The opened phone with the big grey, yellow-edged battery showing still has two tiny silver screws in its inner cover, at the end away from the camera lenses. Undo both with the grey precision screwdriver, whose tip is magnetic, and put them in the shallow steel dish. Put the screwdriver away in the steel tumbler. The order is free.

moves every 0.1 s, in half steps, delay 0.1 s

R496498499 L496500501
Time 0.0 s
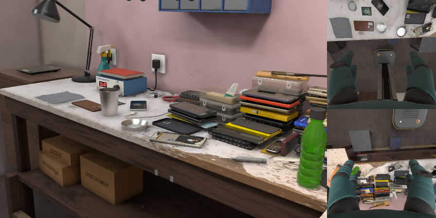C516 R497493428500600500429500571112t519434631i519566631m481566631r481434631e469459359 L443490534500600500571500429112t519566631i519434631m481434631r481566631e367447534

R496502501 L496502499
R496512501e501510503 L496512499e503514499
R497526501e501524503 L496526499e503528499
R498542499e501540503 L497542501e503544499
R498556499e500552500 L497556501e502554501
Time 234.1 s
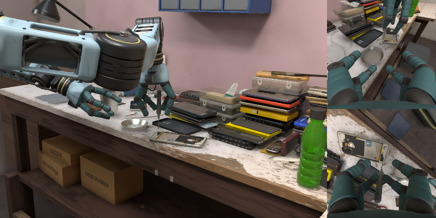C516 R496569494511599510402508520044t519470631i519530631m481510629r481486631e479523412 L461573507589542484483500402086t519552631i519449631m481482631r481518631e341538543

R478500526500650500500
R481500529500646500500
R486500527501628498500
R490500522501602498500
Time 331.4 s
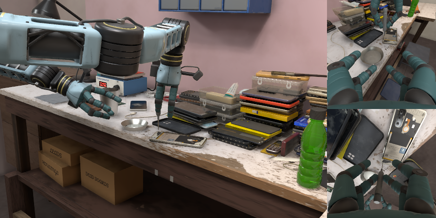C516 R502569497489599510490509401044t519470631i519530631m481509629r481486631e477518420 L461573507589542484483500402086t519552631i519449631m481482631r481518631e341538543

R499488502
R499488504
hold
hold
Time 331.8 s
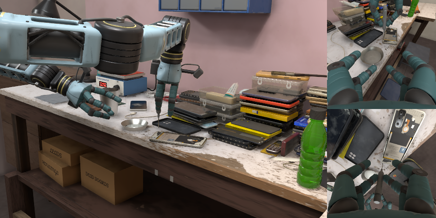C516 R502568497489599510490509401044t519470631i519530631m481509629r481486631e477517421 L461573507589542484483500402086t519552631i519449631m481482631r481518631e341538543

hold
hold
R499508496
R500514494
hold
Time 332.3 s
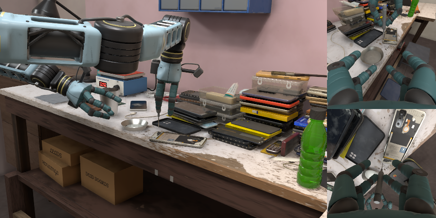C516 R502568497489599510490509401044t519470631i519530631m481509629r481486631e477517421 L461573507589542484483500402086t519552631i519449631m481482631r481518631e341538543

R498502495500504500500
R496496494500522500500
R493492491500548500500
R490494488500584500500
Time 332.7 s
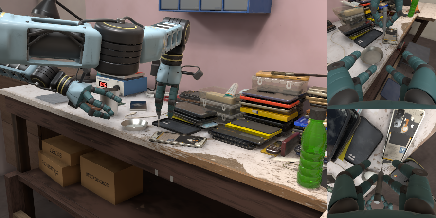C516 R502569496490599511485509402044t519470631i519530631m481509629r481486631e477518420 L461573507589542484483500402086t519552631i519449631m481482631r481518631e341538543

R486496486500616500500
R481498487500636500500
R476500489499646502500
R473500492501650503500
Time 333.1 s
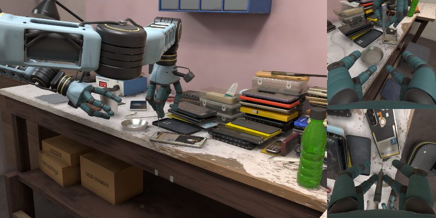C516 R500568495498599514432509427044t519470631i519530631m481509629r481486631e479519414 L461573507589542484482500402086t519552631i519449631m481482631r481518631e341538543

R471500498501652503500
R471500502502652501500e498496510
R471500509500652500500
R473500516500652500500
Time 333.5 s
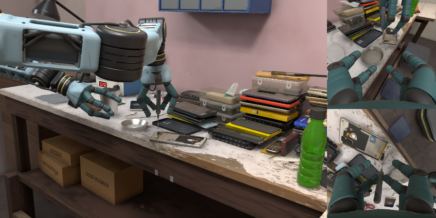C516 R496569494509599512400509499044t519470631i519530631m481509629r481486631e480519412 L461573507589542484482500402086t519552631i519449631m481482631r481518631e341538543

R474500518500650500500
R479500524500650500500
R482500526500648500500
R487498523500628500500
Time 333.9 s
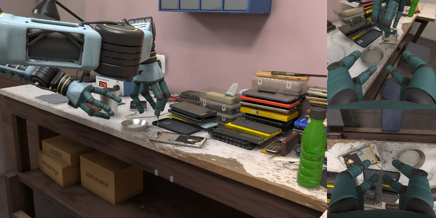C516 R493569497514599502430509571044t519470631i519530631m481509629r481486631e478519419 L461573507589542484483500402086t519552631i519449631m481482631r481518631e341538543

R491498520501604498500
R494500511501566498500
hold
hold
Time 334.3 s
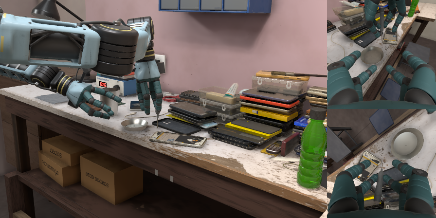C516 R492569500514599494477509597044t519470631i519530631m481509629r481486631e474519427 L461573507589542484483500402086t519552631i519449631m481482631r481518631e341539543

R500500500
hold
hold
hold
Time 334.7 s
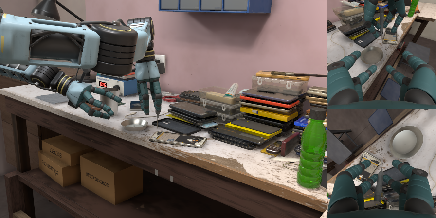C516 R492569500514599494480509598044t519470631i519530631m481509629r481486631e474519428 L461573507589542484483500402086t519552631i519449631m481482631r481518631e341538543

hold
R500498489503500499500
R500498481
R500500477
R500500481
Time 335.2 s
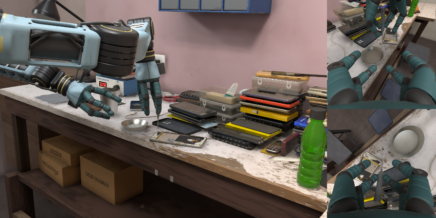C516 R492569499514599495480508598044t519470631i519530631m481509629r481486631e475520426 L461573507589542484482500402086t519552631i519449631m481482631r481518631e341538543

hold
R500502494
hold
R499502497
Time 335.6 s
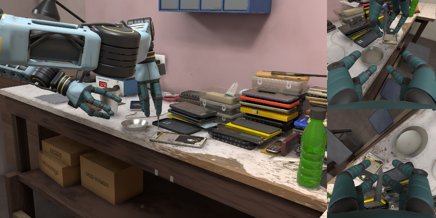C516 R492570497514599495480508598044t519470631i519530631m481509629r481486631e476520424 L461573507589542484483500402086t519552631i519449631m481482631r481518631e341538543

R498504499
R498506499
hold
hold
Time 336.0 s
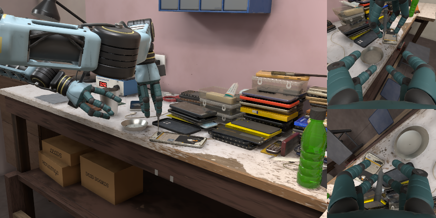C516 R492570497514599495480508598044t519470631i519530631m481509629r481486631e476520424 L461573507589542484483500402086t519552631i519449631m481482631r481518631e341538543

R499502497
hold
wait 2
R499498497
R499494497
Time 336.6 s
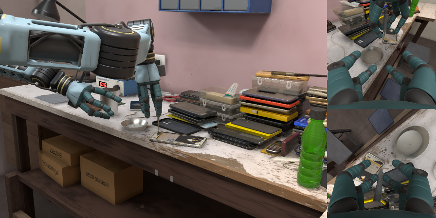C516 R492570497514599495480508598044t519470631i519530631m481509629r481486631e476520424 L461573507589542484483500402086t519552631i519449631m481482631r481518631e341538543

R499492497
hold
hold
R498500499
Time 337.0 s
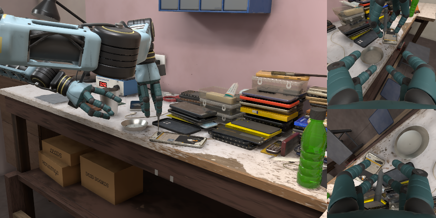C516 R492570497514599495480508598044t519470631i519530631m481509629r481486631e476520424 L461573507589542484483500402086t519552631i519449631m481482631r481518631e341538543

R498504499
R498506499
R499506497
hold
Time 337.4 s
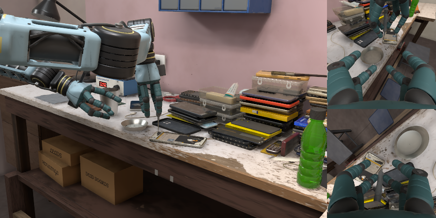C516 R492570497514599495480508598044t519470631i519530631m481509629r481486631e476520424 L461573507589542484483500402086t519552631i519449631m481482631r481518631e341538543

hold
hold
R500498500
R500494500
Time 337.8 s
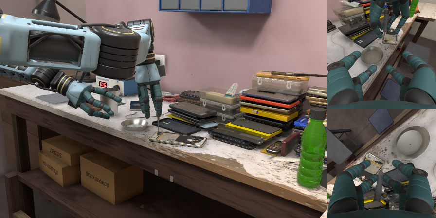C516 R492571497514599495480508598044t519470631i519530631m481509629r481486631e476520424 L461573507589542484483500402086t519552631i519449631m481482631r481518631e341538543

R500492500
hold
R499496497
hold
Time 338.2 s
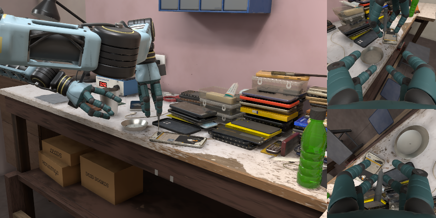C516 R493570497514599495480508598044t519470631i519530631m481509629r481486631e476520424 L461573507589542484483500402086t519552631i519449631m481482631r481518631e341538543

R499504497
R498506499
R498506499
hold
hold
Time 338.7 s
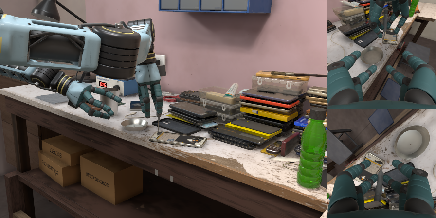C516 R493570497514599495480508598044t519470631i519530631m481509629r481486631e476520424 L461573507589542484483500402086t519552631i519449631m481482631r481518631e341538543

R499498497
R499494497
hold
R498494499
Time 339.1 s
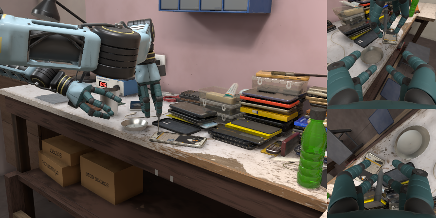C516 R493570497514599495480508598044t519470631i519530631m481509629r481486631e476520424 L461573507589542484483500402086t519552631i519449631m481482631r481518631e341538543

R498496499
R498498499
R498502499
R499506497
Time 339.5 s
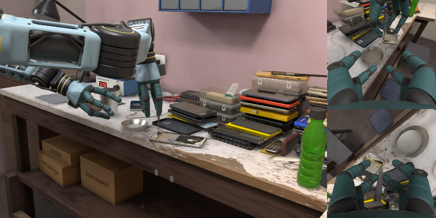C516 R493570497514599495480508598044t519470631i519530631m481509629r481486631e476520424 L461573507589542484483500402086t519552631i519449631m481482631r481518631e341538543

R499506497
hold
hold
R498504499
hold
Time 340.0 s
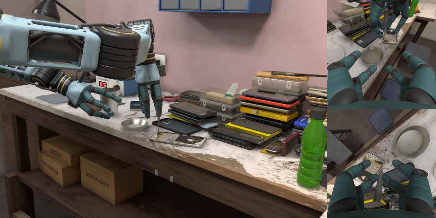C516 R492570497514599495480508598044t519470631i519530631m481509629r481486631e476520424 L461573507589542484483500402086t519552631i519449631m481482631r481518631e341538543

R499504497500490500500
R500504494500478500500
R502504490500456500500
R501504485500436500500
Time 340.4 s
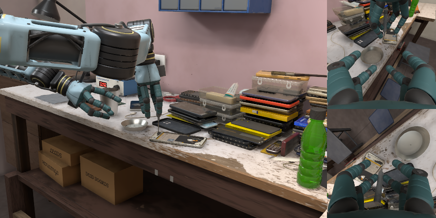C516 R493571497515599495477508597044t519470631i519530631m481509629r481486631e476520423 L461573507589542484483500402086t519552631i519449631m481482631r481518631e341538543

R504504484500420500500
R504504484498414499500
R505504485498412499500
R507504486497412501500
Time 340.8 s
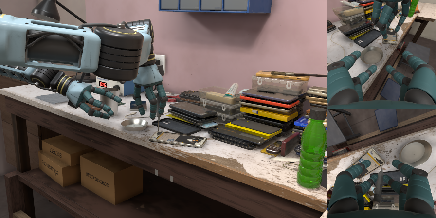C516 R493571495516599500448508585044t519470631i519530631m481509628r481486631e478520418 L461573507589542484482500402086t519552631i519449631m481482631r481518631e341538543

R511504487499410502500
R513502488499410502500
R512502491500410500500
R512502491500414500500
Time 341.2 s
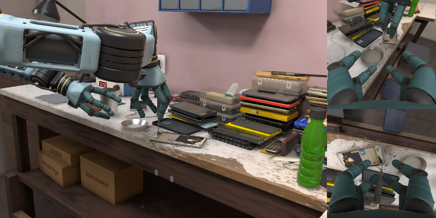C516 R495571493513599508412508547044t519470631i519530631m481509628r481486631e479520413 L461573507589542484482500402086t519552631i519449631m481482631r481518631e341538543

R508502495500428500500
R508502496500448500500
R503502497500468500500
hold
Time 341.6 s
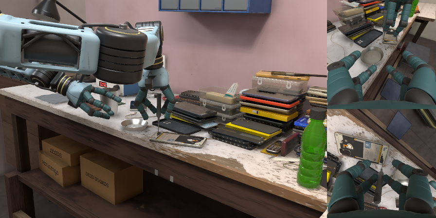C516 R496571493510599512401508511044t519470631i519530631m481509628r481486631e480520410 L461573507589542484482500402086t519552631i519449631m481482631r481518631e341538543

hold
hold
hold
R502500501498486499500
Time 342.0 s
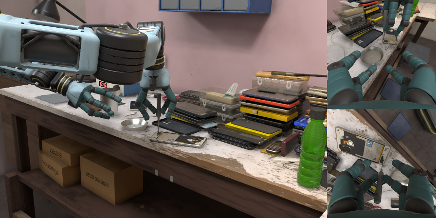C516 R497571493508599514400508501044t519470631i519530631m481509628r481486631e480520409 L461573507589542484483500402086t519552631i519449631m481482631r481518631e341538543

R504500499498474499500
R506500500498462499500
R506500500500456500500
R506500500500454500500
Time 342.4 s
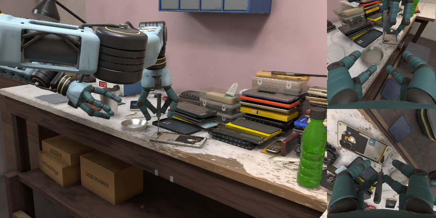C516 R497571493507599514401508491044t519470631i519530631m481509628r481486631e480520410 L461573507589542484483500402086t519552631i519449631m481482631r481518631e341538543

R506498500500454500500
R506498500500454500500
R506498500500454500500
R506498502501456498500
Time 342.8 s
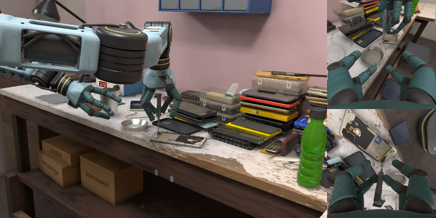C516 R498571493503599515407508464044t519470631i519530631m481509629r481486631e480520410 L461573507589542484483500402086t519552631i519449631m481482631r481518631e341538543

R506496502501456498500
R506496502501456498500
R506496502500454500500
R505496504500454500500
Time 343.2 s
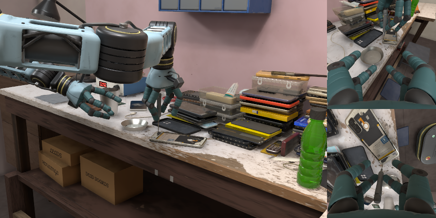C516 R500571493500599516418509443044t519470631i519530631m481509629r481486631e480520410 L461573507589542484483500402086t519552631i519449631m481482631r481518631e341538543

R505496504500454500500
R505494504500456500500
R503494503501456498500
R502494505501456498500
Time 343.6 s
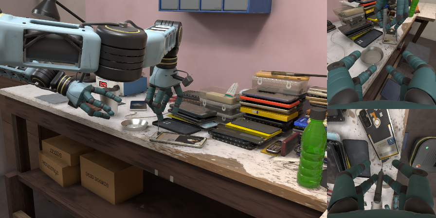C516 R501570494496599515435508425044t519470631i519530631m481509629r481486631e479519413 L461573507589542484483500402086t519552631i519449631m481482631r481518631e341538543

R502494505501456498500
R502492505500456500500
R502490505500458500500
R501486504500468500500
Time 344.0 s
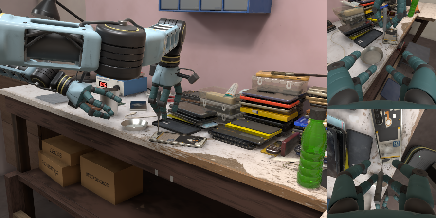C516 R501569495492599514454509411044t519470631i519530631m481509629r481486631e479519415 L461573507589542484483500402086t519552631i519449631m481482631r481518631e341538543

R499484502
hold
R498492499
hold
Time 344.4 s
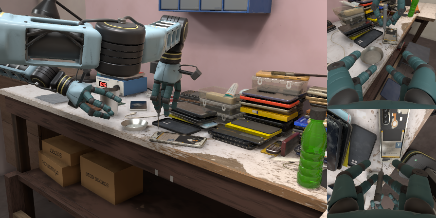C516 R501567495491599513464509407044t519470631i519530631m481509629r481486631e478518417 L461573507589542484483500402086t519552631i519449631m481482631r481518631e341538543

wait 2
R498492499 L506500502
R496484499500502500500 L515500505
R494476504500504500500 L531500509
R489472513 L540500512
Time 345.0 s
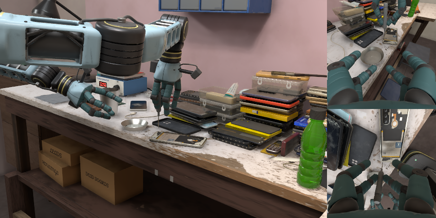C516 R501566495491599513464509407044t519470631i519530631m481509629r481486631e478517417 L462573507589542484483500402086t519552631i519449631m481482631r481518631e342538543

R485476524500504500500 L548500513
R480484531500506500500 L550502516
R478492537500506500500 L551504516
R476498538500506500500 L550508516
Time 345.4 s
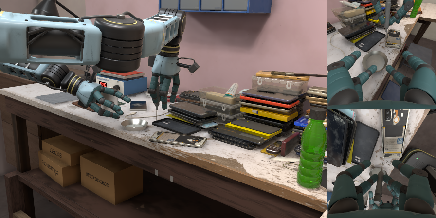C516 R500563498491599513462508408044t519470631i519530631m481509629r481486631e478516420 L469573509589542484482500402086t519552631i519449631m481482631r481518631e348537542

R475500540500506500500 L546516514
R472502537501506498500 L542522513
R469506533501506498500 L531526509
R465508528501506498500 L521524506
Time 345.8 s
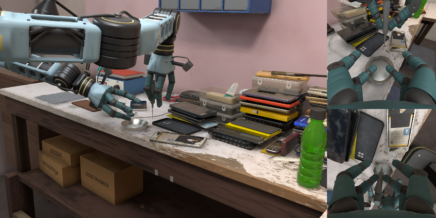C516 R496563505491599513459508409044t519470631i519530631m481509629r481486631e476515425 L477576512589542484482500402086t519552631i519449631m481482631r481518631e355535540

R461512520 L512516502
R459514515
R456516510
R457516508
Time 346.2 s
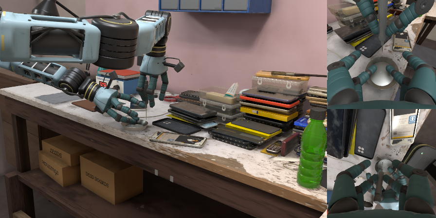C516 R491565509493599513457509410044t519470631i519530631m481509629r481486631e475516427 L480579513589542484482500402086t519552631i519449631m481482631r481518631e358536538

R460512505 L498500499
R468508506
R478504503
hold
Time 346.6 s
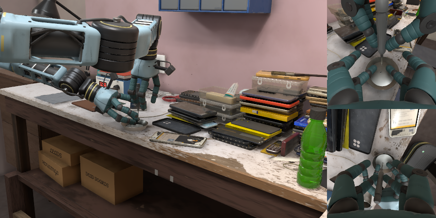C516 R485567510493599513457509410044t519470631i519530631m481509629r481486631e475518427 L480579513589542484482500402086t519552631i519449631m481482631r481518631e358536538

hold
hold
hold
R496498492
R496498488
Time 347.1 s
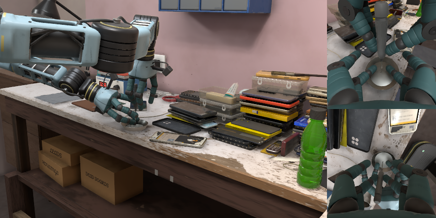C516 R484568510493599513457509410044t519470631i519530631m481509629r481486631e474518427 L480579513589542484483500402086t519552631i519449631m481482631r481518631e358536538

R495498485
R495498485
R495500485
R496500488
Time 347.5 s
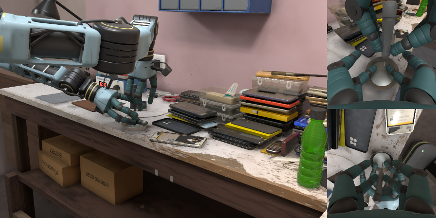C516 R483567508493599513457509410044t519470631i519530631m481509629r481486631e475518425 L480579513589542484482500402086t519552631i519449631m481482631r481518631e358536538

R496496492
R498492495
R497490497499500502500
R498488499
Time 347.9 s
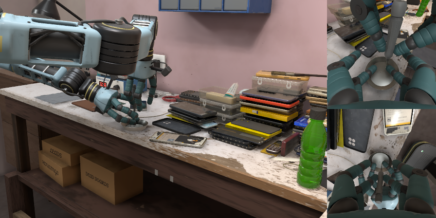C516 R483567507493599513457509410044t519470631i519530631m481510629r481486631e476518424 L480579513589542484482500402086t519552631i519449631m481482631r481518631e358536538

R498488499
R499486502
R501484509
R503480514
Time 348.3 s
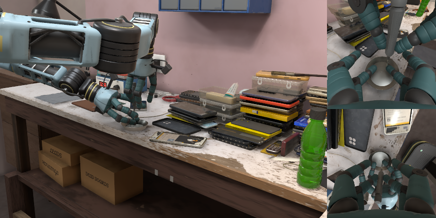C516 R483565507492599513457508410044t519470631i519530631m481510629r481486631e476518424 L480579513589542484483500402086t519552631i519449631m481482631r481518631e358536538

R502484513
hold
hold
hold
